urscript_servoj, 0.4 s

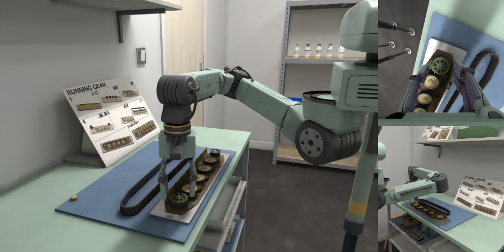R joints 42 104 -75 128 -70 93 -23, 555 149 67, 1 0 -100, 94 35 1, 54. Torso joints 619. Base. Camera 302 706 417, 35 -89 -29, -93 -37 -1
servoj([0.7397, 1.8145, -1.3131, 2.2291, -1.2273, 1.6184, -0.3953])
rq_move(140)
set_torso([0.619])
set_base([0.000, 0.000, 0.0000])

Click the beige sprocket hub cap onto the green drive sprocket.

servoj([0.6475, 1.8364, -1.3586, 1.9767, -1.2421, 1.6553, -0.4721])
rq_move(193)
set_base([0.000, 0.000, -0.0001])
